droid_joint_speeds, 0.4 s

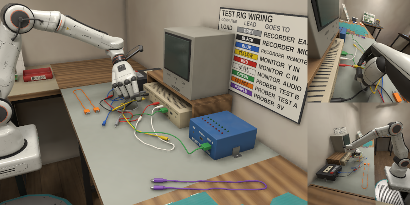R joints -10 18 99 -78 95 116, 624 -102 55, 28 -26 -92, -36 -92 15, 0, tips 22 54 154, 26 78 156, 9 64 89, -14 61 79, -31 60 72. Torso joints 355. Base. Camera 223 -1093 519, 39 83 -40, 90 -43 0

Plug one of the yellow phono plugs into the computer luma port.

[-0.06, 0.12, -0.01, -0.11, -0.32, -0.07, 1.00, 0.000, 0.000, 0.000, 0.000, 0.000, 0.000, 0.000, 0.000, 0.000, 0.000, 0.000, 0.000, 0.000, 0.000, 0.000, 0.000, 0.000, 0.000, 0.000]
